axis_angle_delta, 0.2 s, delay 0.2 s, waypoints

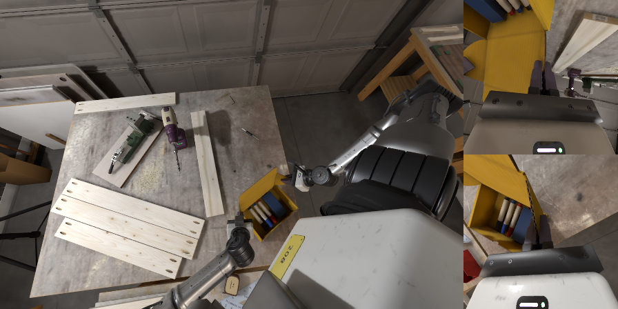R 120 -338 1031, 54 28 -79, 34 -94 -10, 3. L 185 -90 1031, 33 -51 -80, 75 66 -11, 3. Base. Head -52 69. Camera 194 -44 1818, 22 -29 -93, -79 -62 0

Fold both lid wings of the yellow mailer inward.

right position: -2.4 1.3 0.0; rotation: -0.14 -0.10 -0.98 16.4; gripper: 0.5
left position: 0.0 -0.9 0.0; rotation: 0.14 -0.72 0.68 4.1; gripper: 0.5
base: 0.0 0.0 0.0
